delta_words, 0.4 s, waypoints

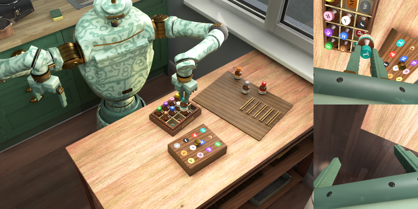R -457 908 946, 0 100 1, 94 0 -34, 110. L 81 1056 1085, 0 100 1, 70 1 -72, 21. Base. Camera 1237, -3 71 71, 100 4 0

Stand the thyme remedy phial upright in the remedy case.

R right 0 tipaway 0 L left 53 down 12 near 27 tipaway 0 close 9 B500500500
